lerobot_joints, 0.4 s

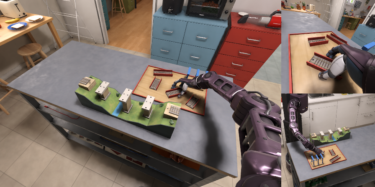R joints 56 49 -72 44 127 -43 -30, 585 -327 25, -5 48 -88, 100 10 0, 57, tips 13 5 105, 20 74 106, 5 74 105, -8 33 55, -18 33 50. Torso joints 736. Base. Head -12 49. Camera 127 -20 603, 64 -14 -76, -21 -98 0
{"j1.pos": 55.7, "j2.pos": 48.7, "j3.pos": -72.0, "j4.pos": 44.4, "j5.pos": 127.4, "j6.pos": -42.7, "j7.pos": -30.3, "grip.pos": 70, "thumb_x.pos": 12.7, "thumb_y.pos": 4.6, "thumb_z.pos": 104.9, "index_x.pos": 19.9, "index_y.pos": 73.8, "index_z.pos": 105.7, "middle_x.pos": 5.1, "middle_y.pos": 73.6, "middle_z.pos": 105.3, "ring_x.pos": -8.5, "ring_y.pos": 33.5, "ring_z.pos": 55.3, "little_x.pos": -18.1, "little_y.pos": 32.8, "little_z.pos": 49.9, "t1.pos": 735.6, "forward.pos": 0.0, "left.pos": 0.0, "turn_left.pos": 0.0, "pan.pos": -12.3, "tilt.pos": 49.3}

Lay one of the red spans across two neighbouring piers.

{"j1.pos": 55.3, "j2.pos": 48.1, "j3.pos": -71.6, "j4.pos": 43.2, "j5.pos": 127.6, "j6.pos": -42.8, "j7.pos": -31.2, "grip.pos": 65, "thumb_x.pos": 12.8, "thumb_y.pos": 9.6, "thumb_z.pos": 104.4, "index_x.pos": 20.0, "index_y.pos": 68.8, "index_z.pos": 105.2, "middle_x.pos": 5.2, "middle_y.pos": 67.6, "middle_z.pos": 105.2, "ring_x.pos": -8.5, "ring_y.pos": 33.4, "ring_z.pos": 55.3, "little_x.pos": -17.5, "little_y.pos": 33.0, "little_z.pos": 49.3, "t1.pos": 735.6, "forward.pos": 0.0, "left.pos": 0.1, "turn_left.pos": 0.0, "pan.pos": -12.4, "tilt.pos": 49.3}
